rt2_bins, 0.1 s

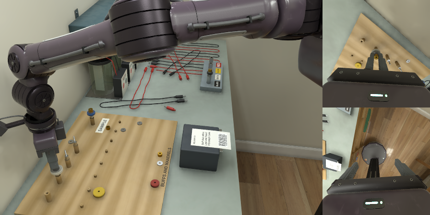R 300 -67 323, 0 0 -100, 0 -100 0, 110. L 206 733 90, 1 0 -100, 100 8 1, 13. Base. Camera -377 631 635, 78 -25 -58, -30 -95 1

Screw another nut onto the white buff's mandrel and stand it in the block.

0 128 128 128 128 128 128 0 127 128 127 128 128 128 255 128 128 128
